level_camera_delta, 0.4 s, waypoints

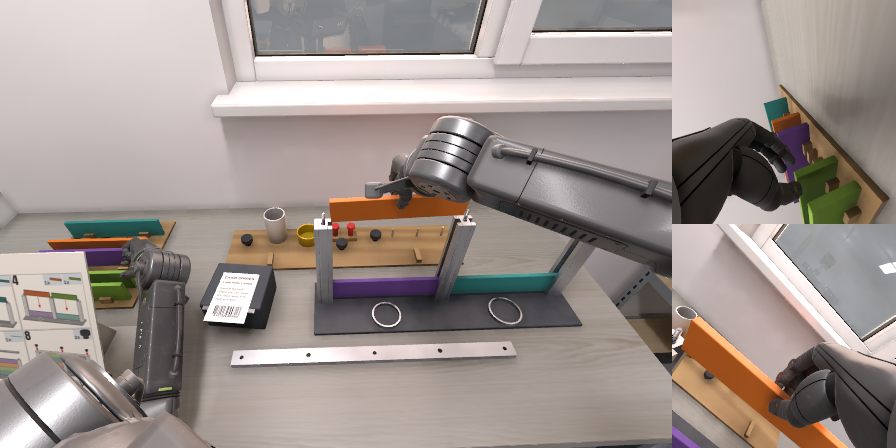R 105 324 425, 3 97 22, -6 -22 97, 4, tips 12 32 104, 20 48 105, 5 48 105, -9 35 47, -18 35 43. L -446 537 461, -86 51 -3, 3 0 -100, 17, tips 12 -25 104, 20 -54 105, 5 -54 105, -8 -33 56, -18 -33 50. Base. Head 32 41. Camera 604, 0 66 75, 100 0 0

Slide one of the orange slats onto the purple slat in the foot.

R500507496500500500496t501516494i498491497m500492496r500500500l500500500 L500500500500500500501t500500500r500500500l500500500 B500500500
